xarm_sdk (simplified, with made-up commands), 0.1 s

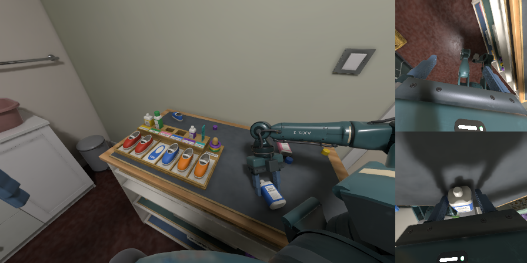R 235 -366 30, -55 12 -82, -22 -98 0, 64. L 330 237 252, 0 0 -100, 0 -100 0, 110. Base. Camera 109 -37 462, 73 -35 -59, -43 -90 0
right.set_servo_cartesian([234.6, -366.0, 29.9, 179.8, 34.6, -12.7])
right.set_gripper_position(497)
left.set_servo_cartesian([329.5, 237.2, 252.0, 180.0, 0.0, 0.0])
left.set_gripper_position(850)
base.move(0.0, 0.0, 0.0)

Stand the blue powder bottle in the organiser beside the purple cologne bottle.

right.set_servo_cartesian([234.6, -365.9, 30.3, 179.7, 34.1, -12.8])
right.set_gripper_position(443)
base.move(0.0, 0.1, 0.0)
